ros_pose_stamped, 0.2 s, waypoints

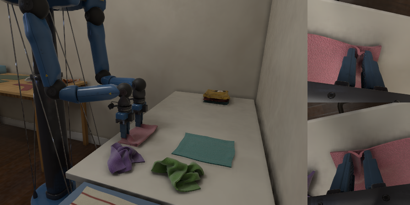R 431 -80 829, 1 0 -100, 1 100 0, 20. L 436 78 828, 0 0 -100, 1 100 0, 15. Base. Camera 905 -971 1287, -33 90 -28, 94 35 2
right_pose: {position: {x: 0.4306, y: -0.0799, z: 0.8288}, orientation: {x: 0.007, y: 1.000, z: 0.000, w: 0.003}}
right_gripper: {position: 0.0203}
left_pose: {position: {x: 0.4356, y: 0.0779, z: 0.8277}, orientation: {x: 0.004, y: 1.000, z: -0.002, w: 0.001}}
left_gripper: {position: 0.0149}
base: {forward: 0.0000, left: 0.0000, turn_left: 0.000}

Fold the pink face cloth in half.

right_pose: {position: {x: 0.4306, y: -0.0799, z: 0.8288}, orientation: {x: 0.006, y: 1.000, z: 0.000, w: 0.003}}
right_gripper: {position: 0.0235}
left_pose: {position: {x: 0.4356, y: 0.0776, z: 0.8278}, orientation: {x: 0.005, y: 1.000, z: -0.002, w: 0.001}}
left_gripper: {position: 0.0236}
base: {forward: -0.0001, left: 0.0001, turn_left: 0.000}
